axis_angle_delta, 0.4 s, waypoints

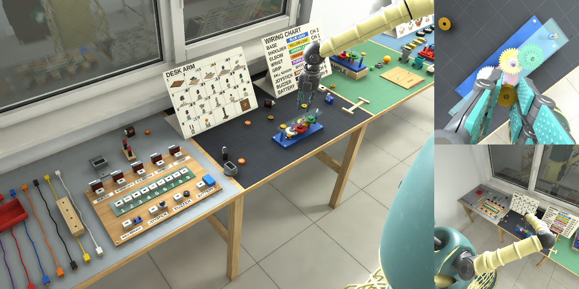R 767 -305 160, 0 0 -100, -86 -51 0, 21. Base. Camera 5 716 1017, 60 -45 -66, -59 -80 0

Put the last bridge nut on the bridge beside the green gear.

position: 0.0 -7.1 -0.5; rotation: 0.01 0.00 1.00 8.1; gripper: 1.3
